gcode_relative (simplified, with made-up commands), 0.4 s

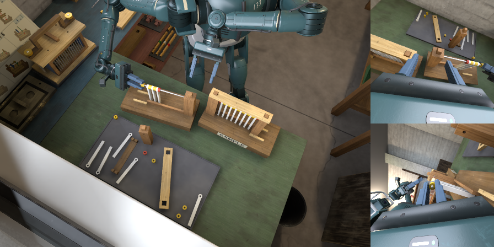R 258 -437 1020, 69 71 14, 44 -26 -86, 15. L 327 -202 1101, 63 -40 -66, -52 -86 2, 68. Base. Camera 825 -390 1907, -37 10 -92, 22 98 1

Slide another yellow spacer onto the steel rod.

T1 G91 G1 X8.7 Y14.9 Z0.6 A0.0 B0.0 C0.0 S0.0
